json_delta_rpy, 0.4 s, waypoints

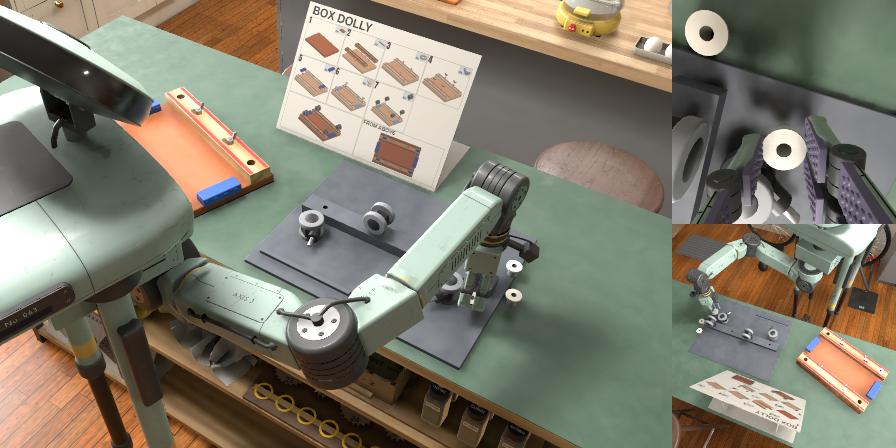R 646 -331 948, 0 0 -100, -84 -55 0, 27. Base. Camera -90 -764 1894, 49 53 -69, 75 -66 2

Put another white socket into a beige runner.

{"arm": {"position": {"x": -3.0, "y": 56.8, "z": 79.6}, "rotation": {"roll": -0.1, "pitch": 0.0, "yaw": 0.1}, "grip": 0.12}, "base": {"forward": -0.2, "left": 0.0, "turn_left": 0.0}}
